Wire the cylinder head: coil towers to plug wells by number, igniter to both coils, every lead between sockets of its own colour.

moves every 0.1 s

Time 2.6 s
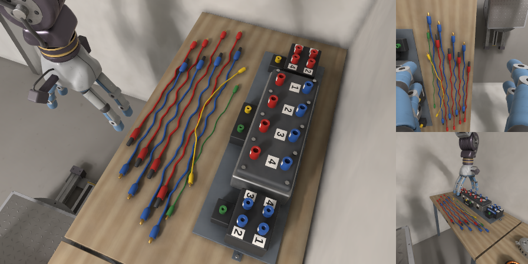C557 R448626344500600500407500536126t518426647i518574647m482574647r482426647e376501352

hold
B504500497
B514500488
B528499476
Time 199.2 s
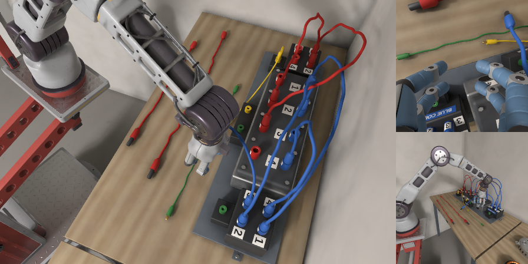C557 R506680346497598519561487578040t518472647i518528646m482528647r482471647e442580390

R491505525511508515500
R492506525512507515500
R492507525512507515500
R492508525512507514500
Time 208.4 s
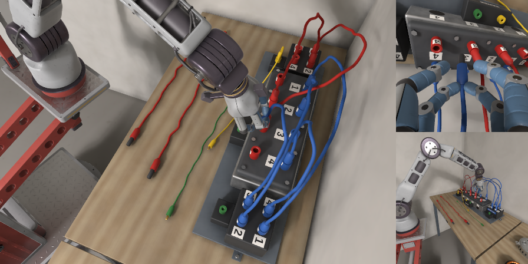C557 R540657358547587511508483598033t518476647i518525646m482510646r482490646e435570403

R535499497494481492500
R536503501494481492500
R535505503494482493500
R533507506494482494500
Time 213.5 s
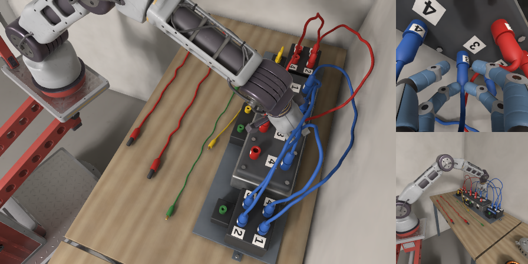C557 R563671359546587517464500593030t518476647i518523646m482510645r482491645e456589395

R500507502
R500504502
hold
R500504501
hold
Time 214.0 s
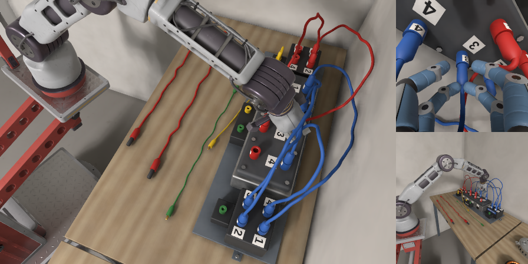C557 R563671360545588517464500593030t518476647i518522646m482509645r482491646e456589396

hold
R499503501
R499502501
R499501501
R500500501
hold
Rm500481490
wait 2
Rt500505500i500498501m500513501r500487501
Rm500515501r500485501
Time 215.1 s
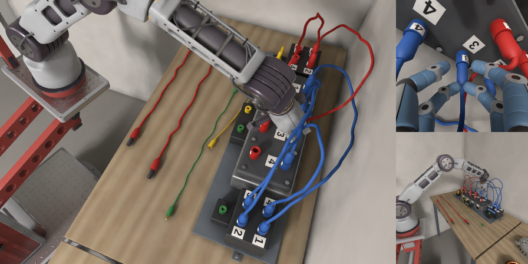C557 R563671360544588517464500593028t518477647i518521646m482510646r482490646e456589396

R499500501i500498502m500516501r500484501
R497503500t500501500m500506501r500494501
R495501498m500499500r500501500
R491497496
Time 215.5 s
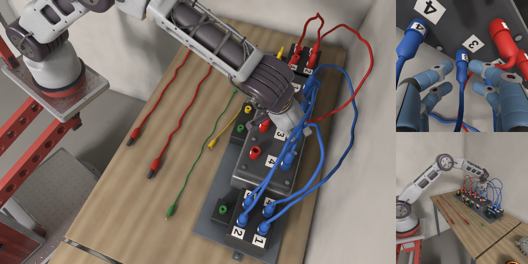C557 R562669360545588517464501593020t518480647i518517647m482523647r482477647e455588396

R486489495498500501500i500503501r500503500
R481478493495498504500i500505501
R473471492491496508500i500507501m500499500r500501500
R466469494489494510500i500502499
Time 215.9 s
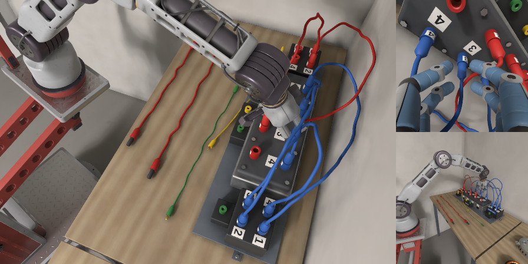C557 R555662357540591513461505592023t518480647i518520648m482521646r482480647e451583398

R459475498487493512500
R455482500487493513500
R452487502486493514500
R451491503486492514500
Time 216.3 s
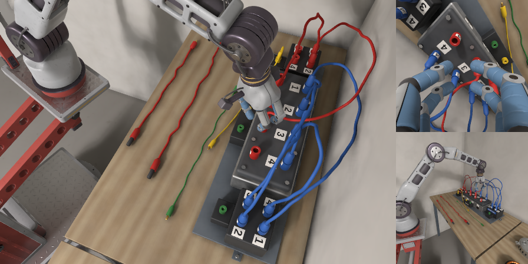C557 R537654357523597500451512586023t518480647i518520647m482520646r482480647e442573404

R451495505486492514500
R452499504487493513500
R453502504487493513500
R453506503487493513500
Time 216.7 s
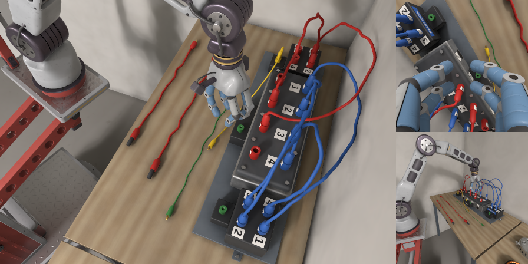C557 R517653359506598483439517577023t518480647i518520646m482520646r482480647e432565412

R454512503486493514500
R456517502486493514500
R459521501487492513500
R460524500487492513500
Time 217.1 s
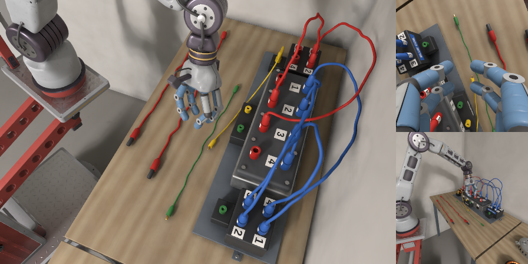C557 R499659360491594466428518567023t518480647i518520646m482520646r482480647e426561418

R462528500487493513500
R465532500486493513500
R467534499486493513500
R470536500487492513500
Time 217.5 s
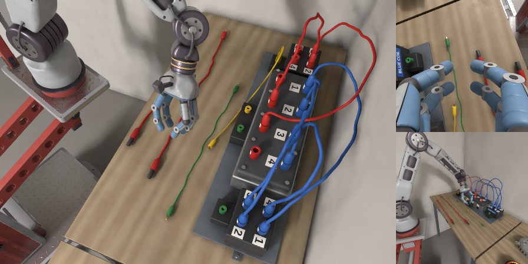C557 R484670360479583448418515556023t518480647i518520646m482520646r482480647e427561420

R472538500487493513500
R475541500487493513500
R481544499487493513500
R487546499487493513500
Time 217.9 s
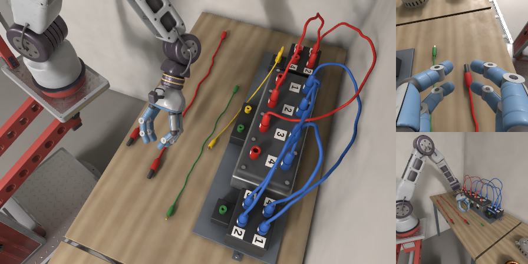C557 R473686359471568432411507545023t518480647i518520646m482520646r482480647e438567419

R493541500488493511500
R498532501491495508500
R500519500495497504500
hold
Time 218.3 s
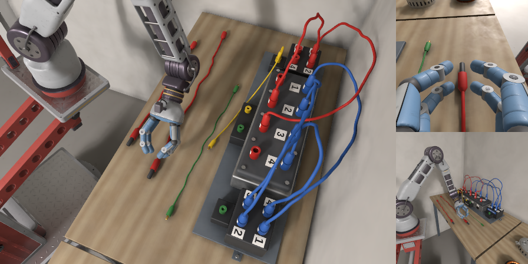C557 R472699359469555422408501538023t518480647i518520646m482520646r482480647e454578418

hold
R500500500500500500500
R500500500
R500501500t500502500i500498500m500499500r500503500
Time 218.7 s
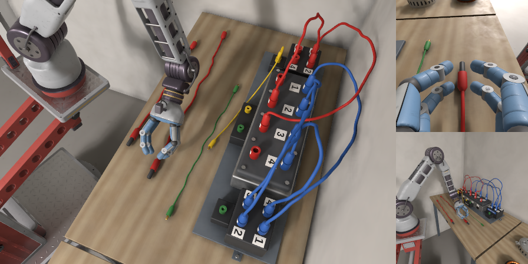C557 R472700359469555422407501538023t518480647i518520646m482520646r482480647e454578418

R500505500i500499500r500502500
R499511500500501500500t500510496i500486495m500486495r500515494
R499516500t500501500i500499500m500499500r500502500
R499516500t500499500i500500501m500500501r500501500
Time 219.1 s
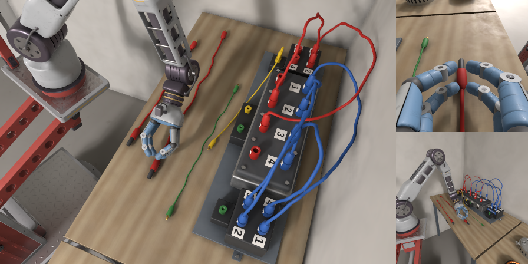C557 R471703359468554422408501539009t518487645i518512644m482513644r482489644e457581417

R500512500t500510497i500487495m500487495r500514495
R500507500t500500501i500501501m500501501r500498501
Rt500505499i500492498m500492498r500507498
Rt500493502i500508503m500506502r500492502
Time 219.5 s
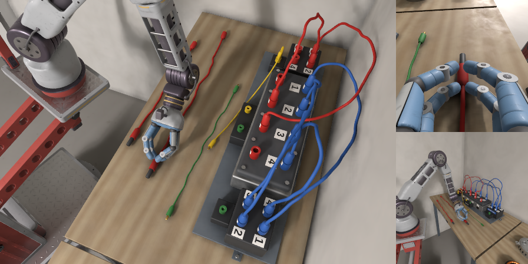C557 R471707359468554422408501539005t518488645i518510645m482512645r482490645e459583417

Rm500505502r500493502
Rm500506502r500492502
Rm500502501r500497501
Rt500491500i500510500m500480491r500520491
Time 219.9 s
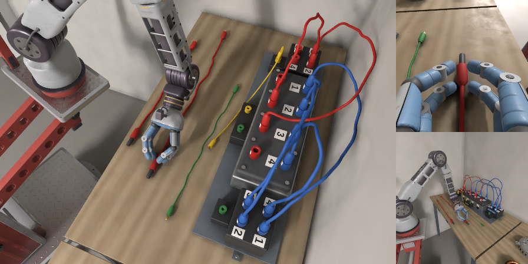C557 R471707359468555422408501539015t518484646i518515646m482517647r482483647e459583417

Rm500480491r500520491
Ri500507500m500480490r500519490
Rm500481490r500519490
hold
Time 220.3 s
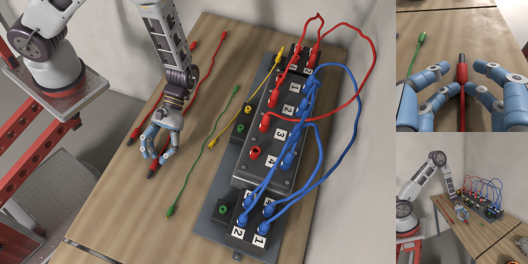C557 R471707359468554422408501539032t518475646i518524646m482510644r482490644e459583417

hold
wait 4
R500497500
R500492500500500499500
R499483500503501494500
